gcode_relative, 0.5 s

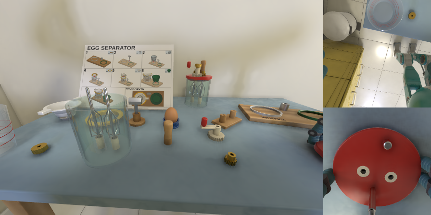R 323 -415 24, 1 0 -100, 99 11 1, 105, tips 0 -62 146, 12 60 147, -12 61 147. L 372 379 311, 0 0 -100, 0 -100 0, 126, tips 0 75 145, 12 -74 147, -12 -74 147. Base. Head -6 22. Camera 195 -10 198, 92 -10 -38, -11 -99 0

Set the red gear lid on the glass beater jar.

T1 G91 G1 X0.0 Y0.5 Z34.2 A0.0 B0.0 C0.0 S90.1
